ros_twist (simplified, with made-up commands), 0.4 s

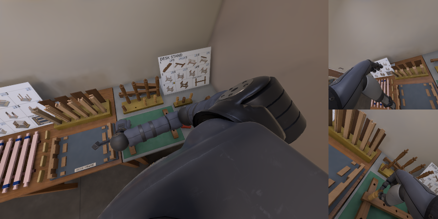R 416 -10 134, 8 -1 -100, 92 -39 8, 0, tips 15 37 123, 16 56 125, 7 45 63, -10 43 56, -22 42 51. L 557 218 618, 0 0 -100, -100 0 0, 96, tips 15 12 123, 21 -106 124, 4 -106 125, -13 -107 122, -28 -104 102. Base. Head -41 62. Camera 93 -42 802, 36 -31 -88, -65 -76 0

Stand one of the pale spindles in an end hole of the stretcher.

right_twist: {linear: {x: 0.001, y: 0.002, z: 0.008}, angular: {x: 0.00, y: 0.00, z: 0.00}}
right_gripper: {position: 0.000}
right_thumb: {thumb_x: 0.000, thumb_y: 0.000, thumb_z: 0.000}
right_index: {index_x: 0.000, index_y: 0.000, index_z: 0.000}
right_middle: {middle_x: 0.000, middle_y: 0.000, middle_z: 0.000}
right_ring: {ring_x: 0.000, ring_y: 0.000, ring_z: 0.000}
right_little: {little_x: 0.000, little_y: 0.000, little_z: 0.000}
left_twist: {linear: {x: 0.013, y: -0.001, z: 0.000}, angular: {x: 0.00, y: 0.01, z: 0.00}}
left_gripper: {position: 0.096}
left_thumb: {thumb_x: 0.000, thumb_y: 0.000, thumb_z: 0.000}
left_index: {index_x: 0.000, index_y: 0.000, index_z: 0.000}
left_middle: {middle_x: 0.000, middle_y: 0.000, middle_z: 0.000}
left_ring: {ring_x: 0.000, ring_y: 0.000, ring_z: 0.000}
left_little: {little_x: 0.000, little_y: 0.000, little_z: 0.000}
cmd_vel: {linear: {x: 0.000, y: 0.000}, angular: {z: 0.000}}
head: {pan: 0.00, tilt: 0.00}
